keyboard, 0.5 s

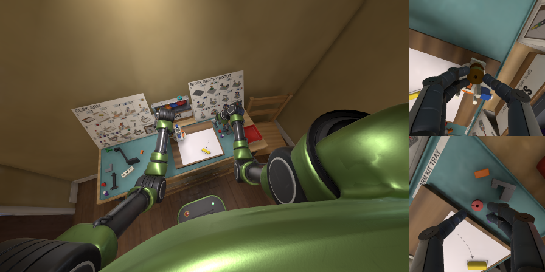R 116 831 542, 0 100 0, 90 0 -44, 37, tips 0 -27 146, 12 26 147, -12 26 147. L -228 770 480, 0 100 -3, -53 3 85, 21, tips 0 19 145, 12 -21 146, -12 -18 146. Base. Camera 891, 0 87 50, 100 0 0

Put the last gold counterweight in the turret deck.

L> d1 f11 s1 x15
